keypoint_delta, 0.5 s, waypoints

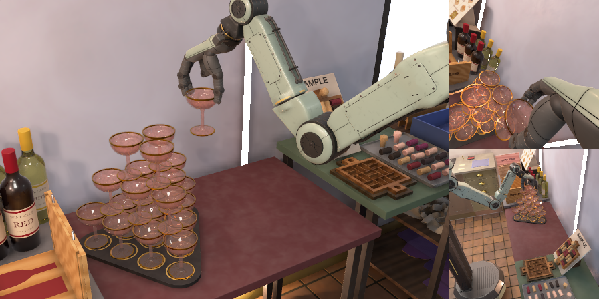R -51 448 1216, 0 100 0, -79 0 61, 78, tips 19 7 149, 31 105 150, 8 104 150, -13 51 68. Base. Camera 1638, 1 45 89, 100 -2 0

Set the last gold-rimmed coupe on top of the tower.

R391453466489501513509500490t501513500i499492500m500495500r500499500 B500500500
